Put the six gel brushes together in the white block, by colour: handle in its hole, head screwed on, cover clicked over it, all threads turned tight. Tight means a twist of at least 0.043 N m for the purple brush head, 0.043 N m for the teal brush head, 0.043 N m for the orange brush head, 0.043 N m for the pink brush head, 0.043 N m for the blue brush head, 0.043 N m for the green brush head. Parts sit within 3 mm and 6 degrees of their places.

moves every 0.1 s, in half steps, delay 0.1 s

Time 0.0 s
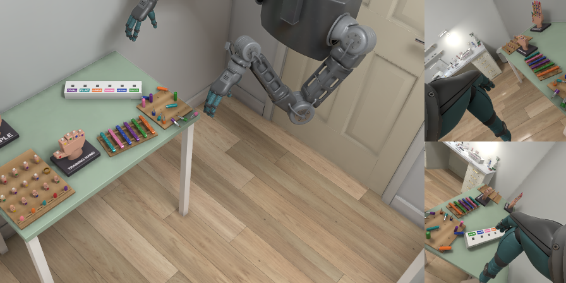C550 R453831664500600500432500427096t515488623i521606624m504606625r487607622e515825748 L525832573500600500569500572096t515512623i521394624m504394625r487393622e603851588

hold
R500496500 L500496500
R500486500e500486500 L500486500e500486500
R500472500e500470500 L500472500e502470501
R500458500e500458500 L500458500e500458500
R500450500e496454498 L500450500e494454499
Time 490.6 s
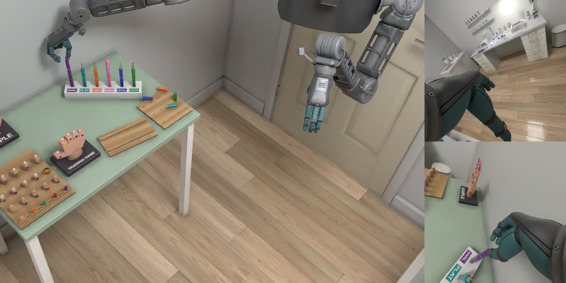C550 R376846636507600500402507479017t516531625i523564625m506564625r490540566e483782663 L593799530500600500521500598096t515512623i521394624m504394625r487393622e651818585

R501492498
R503492499
R514494502502500501500t499500499
R525502507t498502499
R524516506
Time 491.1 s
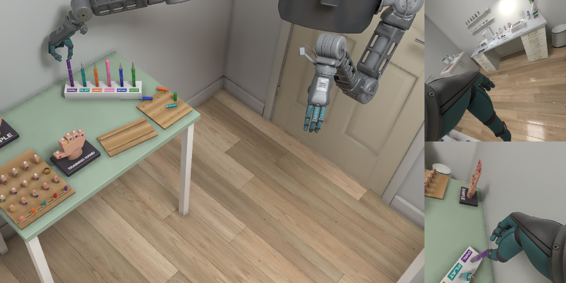C550 R378844636507600501402507479020t517528625i523564625m506564625r490540566e484783666 L593798530500600500521500598096t515512623i521394624m504394625r487393622e651818585

R512526503
R503524499
R500518500
hold
R500506500
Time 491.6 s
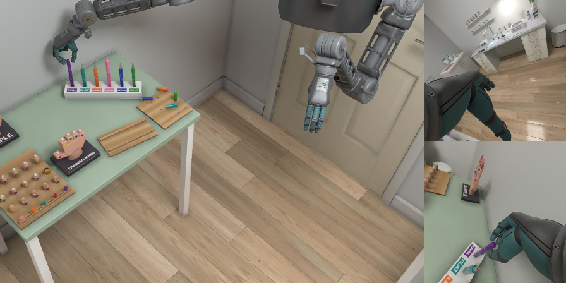C550 R380849636507600501402507479019t515530625i523564625m506564625r490540566e486786668 L593798530500600500521500598096t515512623i521394624m504394625r487393622e651818585

hold
hold
Rt500505500i500496500m500495500
R499500497
Rt500505500i500496500m500495500
Rt500505500i500496500m500495500
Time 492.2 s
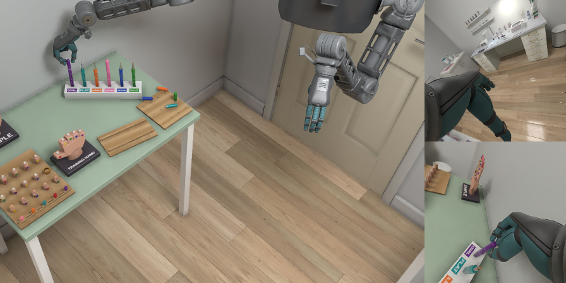C550 R380850636507600501402507479013t515533625i523561625m506560625r490540566e486786668 L593799530500600500521500598096t515512623i521394624m504394625r487393622e651818585

Rt500505500i500496500m500495500
Rt500501500i500496500m500495500
Rt500503499i500499500m500499499
R500500500t500508497i499498499m500498498r500500499
R502494501t501514495i499497498m500497497r500500497
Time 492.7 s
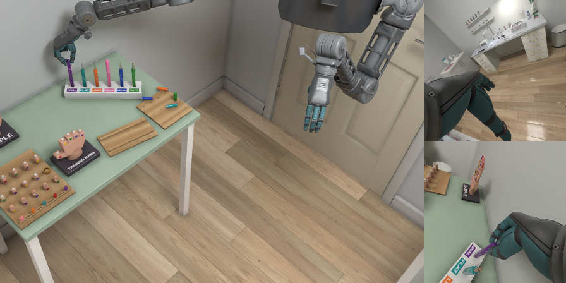C550 R380849636507600501402507479007t515535625i524557626m506556626r490540566e486786668 L593799530500600500521500598096t515512623i521394624m504394625r487393622e651818585

R500488500i499495498m500495497
R500484500m500494497r500500497
R500482500i499494498r500500497
R500488500
Rr500500497
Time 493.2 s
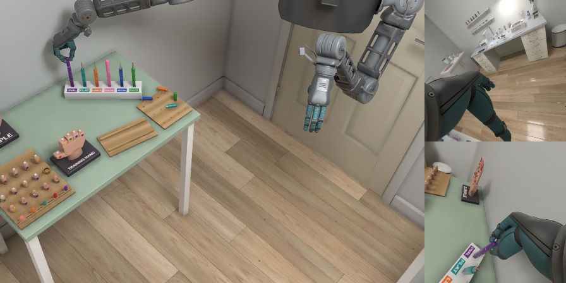C550 R380846636506600501402507479005t516538624i524558625m506557625r490540561e486785669 L593799530500600500521500598096t515512623i521394624m504394625r487393622e651818585

hold
Rr500501497
R500502500
R500510500
R500518500r500501499
R500518500
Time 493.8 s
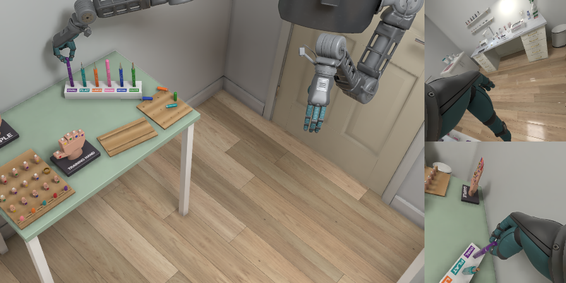C550 R380847636507600501402507479005t516538624i524558625m506557625r490541557e486785669 L593799530500600500521500598096t515512623i521394624m504394625r487393622e651818585

R500514500
Rt501510497r500501499
hold
hold
Rt500505498i499497499m500497499
R500500500502502501500t500501500i500501500m500501500r500499501
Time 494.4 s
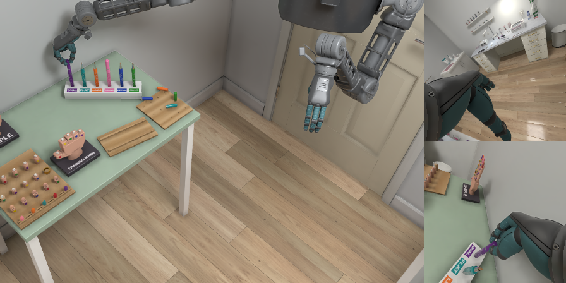C550 R380850636507600501402507479005t516537624i524558625m506557625r490543556e486786667 L593799530500600500521500598096t515512623i521394624m504394625r487393622e651818585

Rt500498500i500502500m500503500
R500494500500498500500t500496500i500504500m500505500
R500480500t500494500i500505500m500506500r500499502
R506464501i500505500r500499505
R534462497500492500500i500502500m500502500r500499506
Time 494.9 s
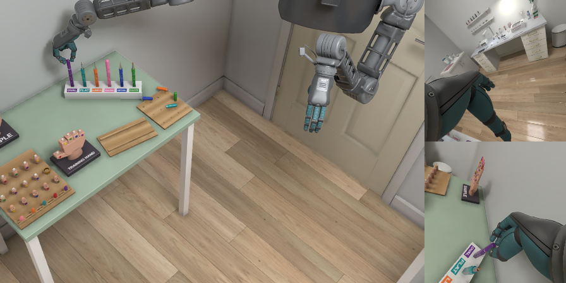C550 R380847636506600501402506479015t515532624i524563625m506562625r490541558e486786668 L593799530500600500521500598096t515512623i521394624m504394625r487393622e651818585

R568466495500484500500r500499506e544518574
R596478494500478500500r500500504e563526586
R608484493499476502500r500500503e571528582
R613490491497474501500
R616494490497474501500
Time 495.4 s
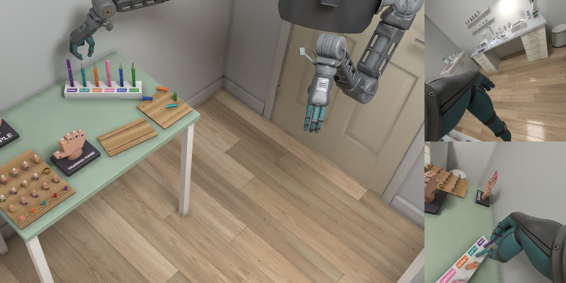C550 R401840635504600503407505464018t515530624i524564625m506564625r490540565e498791686 L593798530500600500521500598096t515512623i521394624m504394625r487393622e651818585

R614500489498474499500
R613504491498474499500
R613508491498474499500
R616512490497474501500e587530530
R614516489497474501500e589530522
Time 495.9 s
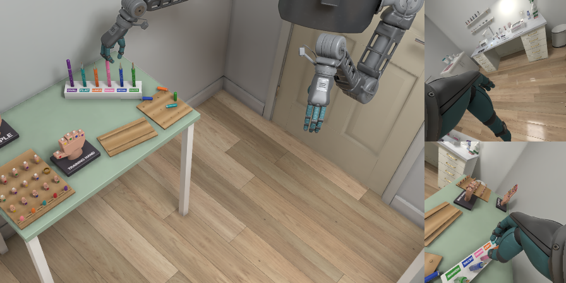C550 R430840633502600502418503443018t515530624i524564625m506564625r490540566e518796700 L593799531500600500521500598096t515512623i521394624m504394625r487393622e651818585

R612522488496474498500e588522519
R611526490498474499500e592526510
R609530491498476499500e593522506
R607538490497476501500
R604544491497476501500
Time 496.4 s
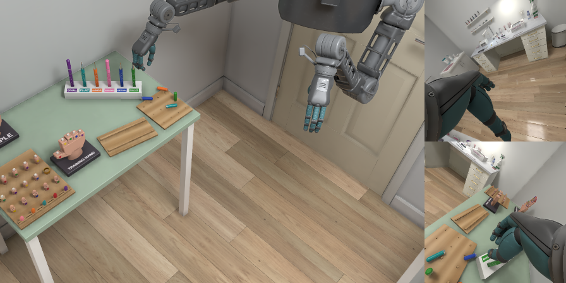C550 R459846631500600501432501426018t515530624i524564625m506564625r490540566e542803704 L594799530500600500521500598096t515512623i521394624m504394625r487393622e651818585

R597556492498478499500
R590564494498480499500
R575572494498482499500e544486510
R559574495498486499500e526488509
R538562499500490500500
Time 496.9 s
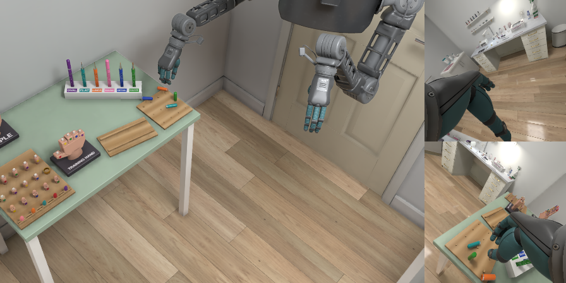C550 R482862629500600499447499415018t515530624i524564625m506564625r490540566e560800708 L594799530500600500521500598096t515512623i521394624m504394625r487393622e651818585

R522546501500494500500
R509524500
R503510499
hold
hold
R499512502
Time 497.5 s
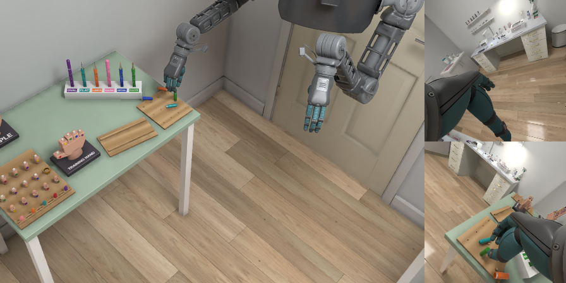C550 R486871629500600499450499413018t515530624i524564625m506564625r490540566e562800708 L593799530500600500521500598096t515512623i521394624m504394625r487393622e651818585

R499526502
R500532500
R501530498
R500526500
R499520502
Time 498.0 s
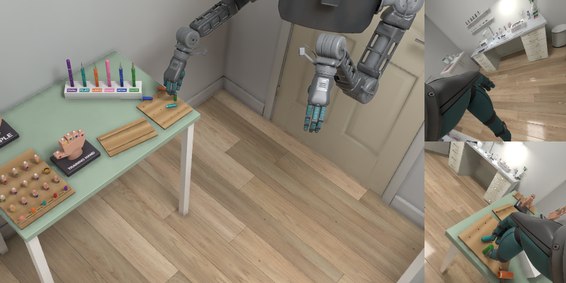C550 R486876629500600499450499413018t515530624i524564625m506564625r490540566e561801707 L593799530500600500521500598096t515512623i521394624m504394625r487393622e651818585

R499514502
R500510500
hold
hold
hold
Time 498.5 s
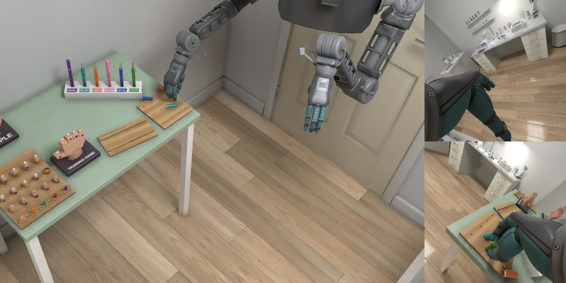C550 R485880629500600499450499414018t515530624i524564625m506564625r490540566e561802706 L593799530500600500521500598096t515512623i521394624m504394625r487393622e651818585

Rt500505500i500496500m500495500
hold
Ri500496500m500495500
Rt499505500i500496500m500495500
Ri500496500m500495500
Rt499500500i500495500m500499500
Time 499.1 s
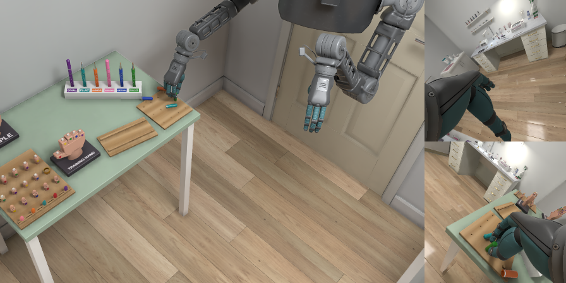C550 R485880629500600499450499414009t515535625i524559625m506558625r490540566e561802706 L593799530500600500521500598096t515512623i521394624m504394625r487393622e651818585

Rt500502499i500499500m500499499
Rt501509497i499498499m500496498r500500499
Rt502516495i499496498m499493497r500500497
Rt501514495
R500492500t501512496i499494498r500500497
